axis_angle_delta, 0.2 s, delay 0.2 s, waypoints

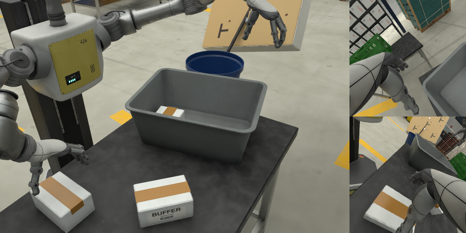R 498 -407 890, 0 1 -100, 7 100 1, 104, tips 8 -21 127, 25 123 128, 7 123 129, -11 124 125. L 766 297 1097, 0 0 -100, -100 -1 0, 104, tips 9 10 133, 25 -112 135, 6 -113 135, -11 -113 131. Camera 1107 -702 1474, -48 67 -56, 82 57 -3

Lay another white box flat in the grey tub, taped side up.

right position: -0.2 -1.2 -1.7; rotation: -0.41 0.08 0.91 1.1; thumb: 0.0 0.0 0.0; index: 0.0 0.0 0.0; middle: 0.0 0.0 0.0; ring: 0.0 0.0 0.0
left position: 0.0 0.0 0.0; rotation: 0.42 0.00 -0.91 0.4
